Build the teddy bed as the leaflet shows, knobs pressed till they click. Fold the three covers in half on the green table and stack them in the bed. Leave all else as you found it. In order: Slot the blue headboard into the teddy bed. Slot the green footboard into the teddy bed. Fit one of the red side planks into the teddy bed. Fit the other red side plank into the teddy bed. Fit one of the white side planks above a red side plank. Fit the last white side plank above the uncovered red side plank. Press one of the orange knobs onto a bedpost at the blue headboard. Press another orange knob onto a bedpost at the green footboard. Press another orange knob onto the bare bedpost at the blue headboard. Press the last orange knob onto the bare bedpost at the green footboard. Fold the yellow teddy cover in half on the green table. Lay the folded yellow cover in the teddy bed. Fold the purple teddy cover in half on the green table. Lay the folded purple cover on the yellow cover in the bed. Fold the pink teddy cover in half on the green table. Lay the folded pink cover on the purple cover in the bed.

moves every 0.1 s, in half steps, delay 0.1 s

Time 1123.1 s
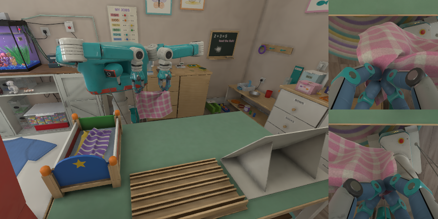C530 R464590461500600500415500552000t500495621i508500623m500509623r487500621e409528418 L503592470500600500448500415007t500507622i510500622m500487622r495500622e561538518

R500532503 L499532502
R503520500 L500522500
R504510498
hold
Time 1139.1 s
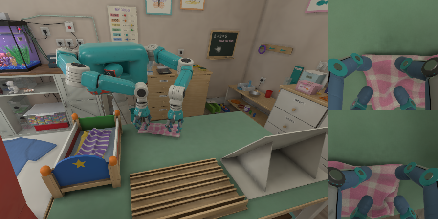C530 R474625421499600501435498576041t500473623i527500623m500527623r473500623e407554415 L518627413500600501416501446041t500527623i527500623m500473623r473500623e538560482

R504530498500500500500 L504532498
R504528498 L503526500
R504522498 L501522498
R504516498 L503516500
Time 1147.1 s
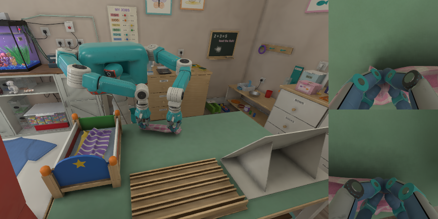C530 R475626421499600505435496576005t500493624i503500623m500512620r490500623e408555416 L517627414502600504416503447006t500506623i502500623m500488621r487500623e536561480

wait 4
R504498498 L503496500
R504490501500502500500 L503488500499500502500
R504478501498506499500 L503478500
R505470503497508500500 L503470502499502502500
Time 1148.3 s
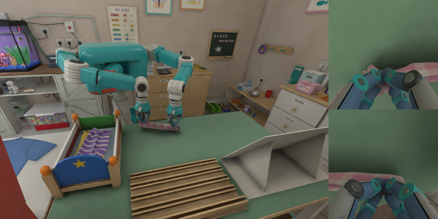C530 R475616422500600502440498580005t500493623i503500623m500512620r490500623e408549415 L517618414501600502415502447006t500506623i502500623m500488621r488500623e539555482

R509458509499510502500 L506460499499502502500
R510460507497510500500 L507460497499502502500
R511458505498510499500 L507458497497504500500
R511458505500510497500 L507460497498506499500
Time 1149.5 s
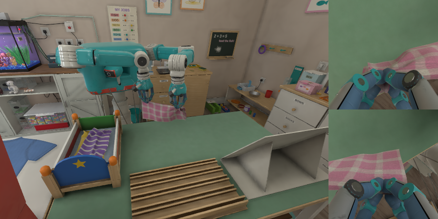C530 R480588428508600504465499594005t500493623i503500623m500512620r490500623e407533416 L520589412508600504407509465006t500506623i502500623m500488621r488500623e537540480

R523462509505514493500 L511464491503516492500
R523460509505514493500 L511462491503514492500
R525462510505516493500 L511462491503514495500
R526462511505516493500 L512462489503514495500
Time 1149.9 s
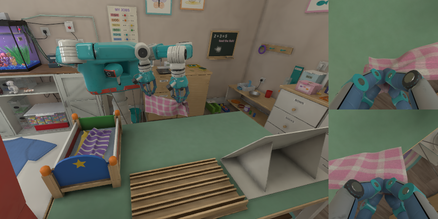C530 R484579430514599506476498597005t500494623i503500623m500512620r490500623e408529418 L522580411514599505404515476006t500506623i502500623m500488621r488500623e534535478

R527462510503514495500 L512464489505516493500
R527464510502514494500 L511464488505516493500
R529464511503514492500 L511464488505514493500
R532464510505516493500 L512464489503514492500
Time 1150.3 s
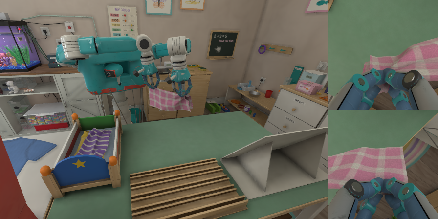C530 R489570433519598506487496599005t500494623i503500623m500512620r490500623e410525421 L524571409519598507403519488006t500506623i502500623m500488621r488500623e529530476

R530468509503514495500 L511470491502514494500
R529472508503512495500 L510474493503512495500
R524480505502508497500 L507482493502508497500
R519486501502506497500 L505488493501506498500
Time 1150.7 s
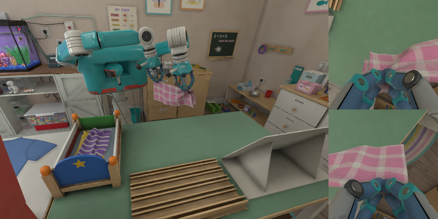C530 R494562436524597507497494600005t500494623i503500623m500512620r490500623e413521425 L526563407524597507403524499006t500506623i502500623m500488621r488500623e525526474

L505494496
R508500499
hold
hold
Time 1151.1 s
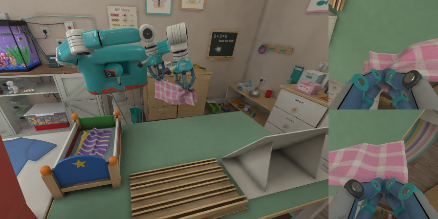C530 R496560436526596507500493600005t500494623i503500623m500512620r490500623e414521426 L526561406525597507403525501006t500506623i502500623m500488621r488500623e523525474

hold
hold
R507500497
hold
R507500497
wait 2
B500500499
B500500493
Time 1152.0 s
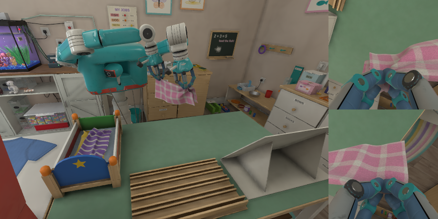C530 R496560436526596507500493600005t500494623i503500623m500512620r490500623e414521426 L526561406525597507403525501006t500506623i502500623m500488621r488500623e523525474

B500500481
B501500464
R503502492 L500506493 B500501448
B498502437
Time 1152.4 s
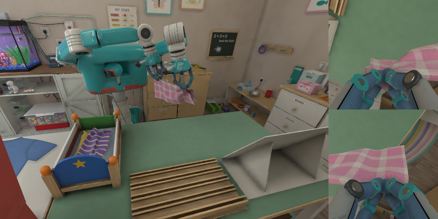C530 R493560434526596506503493600005t500494623i503500623m500512620r490500623e411521426 L522561402525597505403525504006t500506623i502500623m500488621r488500623e521525469

L501502498 B496504426
R507500497 B495506417
R501502491 L497504493501502498500 B493509417
R502502497 L500502497 B491512424
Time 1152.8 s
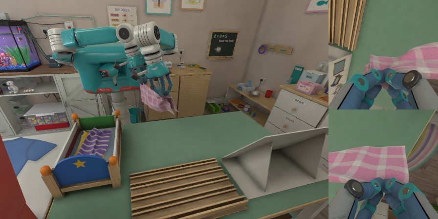C530 R473560418527596501522493597005t500494623i503500623m500512620r490500623e391521427 L495561381526597501406525523006t500506623i502500623m500488621r488500623e507525448

Rr529500478 B493514434
L513488519 B500509460
B504507451
L499510492 B505507444
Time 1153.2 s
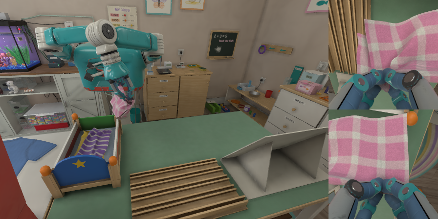C530 R452560413526596495542493591005t500494623i503500623m500512620r490500623e373520438 L466560373526596495413526543006t500506623i502500623m500488621r488500623e492524435

L497504500500500500500 B504507449
L507498507 B502504467
R509498504 B502502483
R506500499 L505500503
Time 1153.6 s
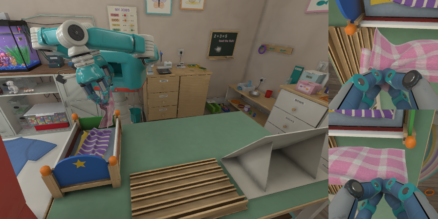C530 R438560407526596492554493584005t500494623i503500623m500512620r490500623e363520444 L447561365525596492420525554006t500506623i502500623m500488621r488500623e481524424

R506500499 L505502503
hold
hold
L503502502
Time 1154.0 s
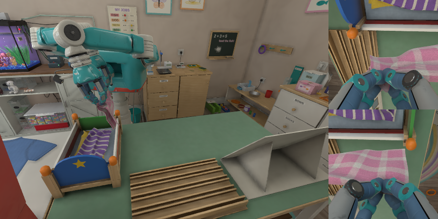C530 R437560407525596492555493583005t500494623i503500623m500512620r490500623e363520444 L445561365525596492420525555006t500506623i502500623m500488621r488500623e481524423

hold
hold
R504500501
hold
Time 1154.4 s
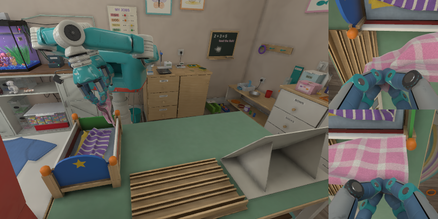C530 R437560407525596492555493583005t500494623i503500623m500512620r490500623e363520444 L445562364525596492420525555006t500506623i502500623m500488621r488500623e481524423

hold
hold
hold
hold
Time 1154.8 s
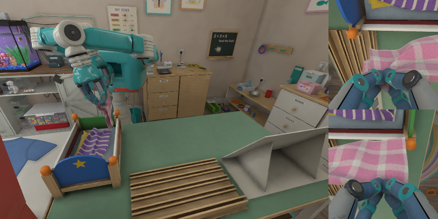C530 R437560407525596492555493583005t500494623i503500623m500512620r490500623e363520444 L445562364525596492420525555006t500506623i502500623m500488621r488500623e481524423

hold
hold
hold
hold
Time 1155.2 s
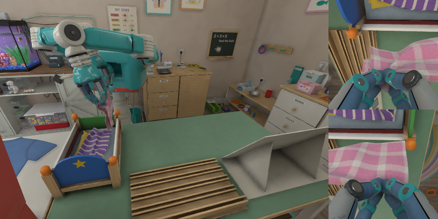C530 R437560407525596492555493583005t500494623i503500623m500512620r490500623e363520444 L445562364525596492420525555006t500506623i502500623m500488621r488500623e481524423

hold
hold
hold
hold
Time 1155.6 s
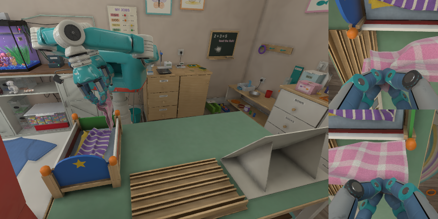C530 R437560407525596492555493583005t500494623i503500623m500512620r490500623e363520444 L445562364525596492420525555006t500506623i502500623m500488621r488500623e481524423

hold
hold
hold
hold
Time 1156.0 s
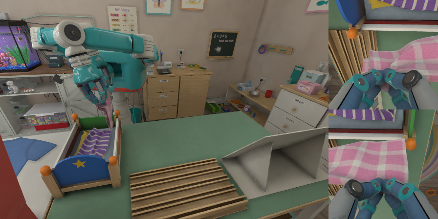C530 R437560407525596492555493583005t500494623i503500623m500512620r490500623e363520444 L445562364525596492420525555006t500506623i502500623m500488621r488500623e481524423

hold
hold
hold
hold
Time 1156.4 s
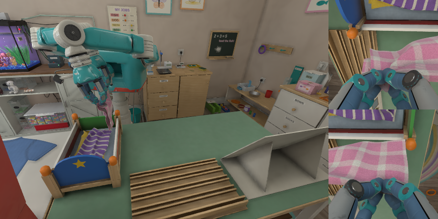C530 R437560407525596492555493583005t500494623i503500623m500512620r490500623e363520444 L445562364525596492420525555006t500506623i502500623m500488621r488500623e481524423

R510500497500500497500 L510502500500500497500
R516502492502500494500 L516502494502500494500
R522506483502500490500 L522506489502500490500
R527510480504500488500 L528510485502500487500
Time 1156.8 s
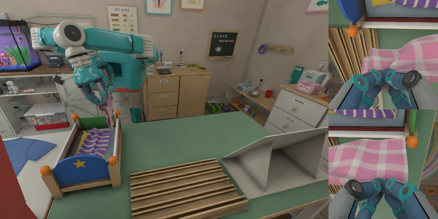C530 R438560406528596492555491583005t500494623i503500623m500512620r490500623e363521444 L447562364527596492421527555006t500506623i502500623m500488621r488500623e480524423

R530514482504500483500 L529514486504500483500
R534518487503500482500 L533518491504500481500
R532522496503500485500 L531522497503500485500
R532526500504500491500 L531528505504498491500
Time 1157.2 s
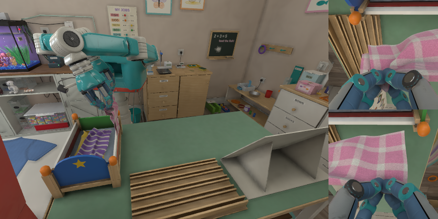C530 R444564402539592495553482583005t500494623i503500623m500512620r490500623e366526443 L453564360539592495425535556006t500506623i502500623m500488621r488500623e474527423

R532532503503498492500 L533534509503498492500
R528538505503498492500 L527538510502500494500
R519540504503500495500 L518540505502500494500
R513540502502500497500 L511542505503500495500
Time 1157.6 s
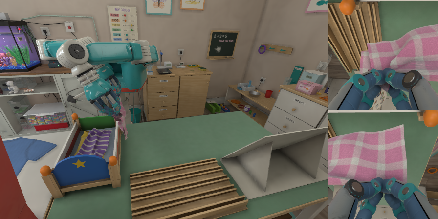C530 R450570403545589498551476583005t500494623i503500623m500512620r490500623e368532442 L459571361545589498427538556006t500506623i502500623m500488621r488500623e478530422

R507540500 L507540505
R503540500 L505540503502498501500
R503536500502500501500 L502538504
R503532500 L500534503
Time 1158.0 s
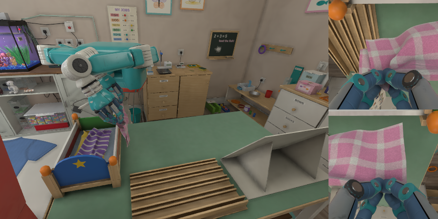C530 R451579403546589499550475583005t500494623i503500623m500512620r490500623e367537441 L460580361547588500427539556006t500506623i502500623m500488621r488500623e479534421

R506526499 L503526502
R506518499501498498500 L503518502502500501500
R504510498 L503510502
R503502500 L502504504500500500500
